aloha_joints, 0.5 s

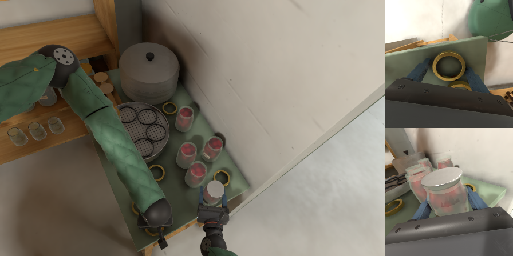R joints 71 50 -121 105 -63 -43 -42, 761 -183 881, 82 55 -16, 56 -83 0, 76. L joints 80 15 -119 111 67 -65 147, 533 -89 836, 0 0 -100, -69 72 0, 86. Torso joints 836. Base. Camera 374 -191 1811, 51 22 -83, 61 -78 16
[1.393, 0.270, -2.077, 1.933, 1.171, -1.135, 2.567, 0.78, 1.241, 0.874, -2.112, 1.832, -1.105, -0.751, -0.726, 0.69, 0.836, 0.000, 0.000, 0.000]

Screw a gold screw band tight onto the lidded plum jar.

[1.393, 0.269, -2.076, 1.931, 1.173, -1.135, 2.565, 0.46, 1.240, 0.875, -2.112, 1.831, -1.106, -0.750, -0.723, 0.60, 0.835, 0.000, 0.000, 0.000]
